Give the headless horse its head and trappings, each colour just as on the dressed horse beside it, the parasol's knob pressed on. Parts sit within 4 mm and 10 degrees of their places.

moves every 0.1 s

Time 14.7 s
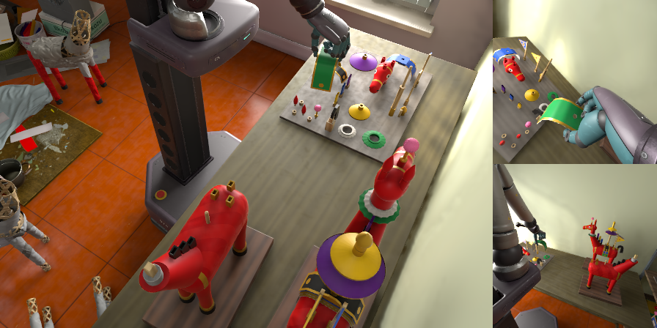C554 R551666459500600500595500468028t515517624i515577625m506544574r490540566l478539560e471545482

R478464437500507500500
R476466436500509500500
R474469435500511500500
R473471435500514500500e486502506
R471473435500516500500
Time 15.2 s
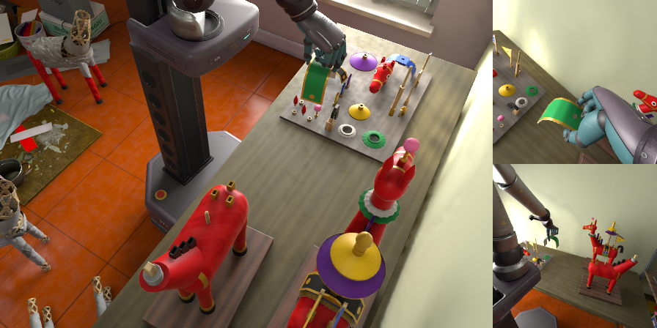C554 R543653437500600501591500458028t515517624i515577625m506544574r490540566l478539560e458546481

R470475434499518500500
R468477434499520501500
R466480434499522501500
R464482435500523501500
R464485437500525500500
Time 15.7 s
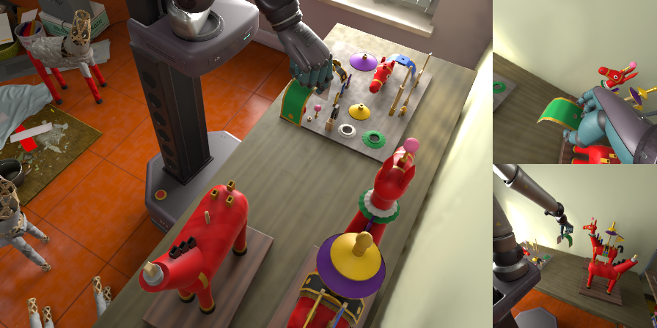C554 R529643408500600500575500434028t515517624i515577625m506544574r490540566l478539560e460546483

R464488440500525500500
R464490443499526500500
R464493446499526500500
R465495449499526500500
R465497451500526500500
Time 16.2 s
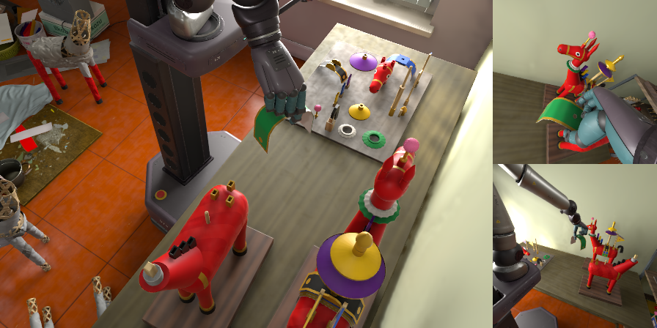C554 R516639386500600501547500412028t515517624i515577625m506544574r490540566l478539560e470545480

R466499453500526501500
R466501455500526501500
R466502457499526500500
R466504459499526500500e541510478
R466506461499526500500
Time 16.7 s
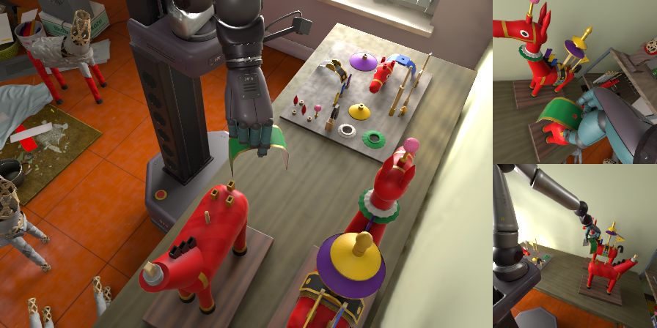C554 R504640370500600501517501401028t515517624i515577625m506544574r490540566l478539560e484548472

R466508463499526500500
R466510464499526500500
R466513466499526500500
R466516467500526500500
R466522468500525501500
